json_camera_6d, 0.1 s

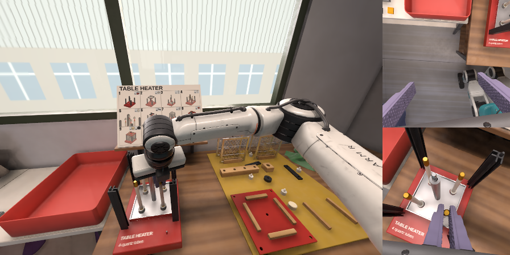R -108 189 441, -17 68 71, 92 -16 37, 11. L -418 91 129, 0 92 40, 94 -14 32, 128. Base. Head -21 24. Camera 529, 0 -92 -40
{"right": {"position": [-0.108, 0.189, 0.441], "rotation": [-0.362, -0.717, 0.595, 0.917, -0.158, 0.368], "gripper": 0.011}, "left": {"position": [-0.418, 0.091, 0.129], "rotation": [-0.351, -0.376, 0.857, 0.936, -0.142, 0.322], "gripper": 0.128}, "base": [0.000, 0.000, 0.000], "head": [-0.359, 0.414]}

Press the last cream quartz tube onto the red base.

{"right": {"position": [-0.108, 0.186, 0.439], "rotation": [-0.366, -0.708, 0.604, 0.915, -0.156, 0.371], "gripper": 0.000}, "left": {"position": [-0.418, 0.091, 0.129], "rotation": [-0.351, -0.377, 0.857, 0.936, -0.141, 0.321], "gripper": 0.128}, "base": [0.000, 0.000, 0.000], "head": [-0.359, 0.414]}
